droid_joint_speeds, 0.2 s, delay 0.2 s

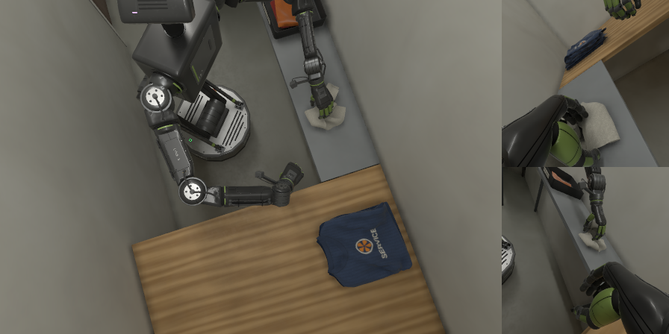R joints 80 48 -88 73 118 -63 -63, 545 -233 106, 0 0 -100, 20 98 0, 24, tips 15 27 125, 21 66 125, 4 66 125, -13 67 122, -28 68 109. L joints 74 41 -97 91 52 -28 32, 569 105 33, 15 -10 -98, -77 61 -18, 58, tips 15 -11 124, 21 -83 126, 4 -83 125, -12 -84 121, -27 -86 109. Torso joints 396. Base. Camera 450 -398 1218, -5 12 -99, 92 40 0

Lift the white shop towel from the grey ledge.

[0.00, 0.00, 0.00, 0.00, 0.00, 0.00, 0.00, 0.74, 0.000, 0.000, 0.000, 0.000, 0.000, 0.000, 0.000, 0.000, 0.000, 0.000, 0.000, 0.000, 0.000, 0.000, 0.000, -0.24, 0.08, 0.20, 0.07, -0.40, 0.17, 0.16, 0.40, 0.000, 0.000, 0.000, 0.000, 0.000, 0.000, 0.000, 0.000, 0.000, 0.000, 0.000, 0.000, 0.000, 0.000, 0.000, 0.000, 0.000, 0.000, 0.00]
